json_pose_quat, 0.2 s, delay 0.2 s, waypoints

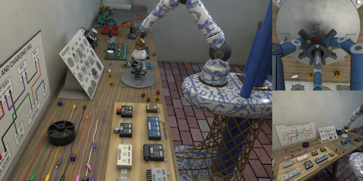R 468 -191 68, 0 -1 -100, 50 87 -1, 54, tips 0 -35 146, 30 17 146, -29 17 146. Base. Camera 532 1170 743, -4 -86 -52, -100 1 5
{"arm": {"position": [0.468, -0.191, 0.068], "rotation": [0.000, 0.257, 0.966, -0.005], "gripper": 0.054, "thumb": [0.000, -0.035, 0.146], "index": [0.030, 0.017, 0.146], "middle": [-0.029, 0.017, 0.146]}, "base": [0.000, 0.000, 0.000]}

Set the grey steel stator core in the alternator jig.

{"arm": {"position": [0.468, -0.191, 0.060], "rotation": [0.003, 0.253, 0.967, -0.005], "gripper": 0.040, "thumb": [0.000, -0.016, 0.139], "index": [0.006, 0.002, 0.135], "middle": [-0.006, 0.003, 0.135]}, "base": [0.000, 0.000, 0.001]}
